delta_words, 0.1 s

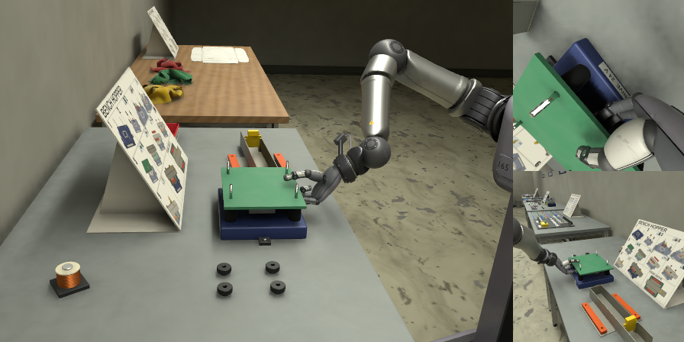R 84 444 1002, -99 -8 -11, -8 100 -1, 21, tips 12 22 105, 20 56 105, 5 56 105, -8 34 55. Base. Camera 522, 1 38 92, 100 -4 0

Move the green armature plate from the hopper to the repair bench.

R left 1 down 1 tipaway 0 close 1t500503500i500498500m500499501r500500500 B500500500
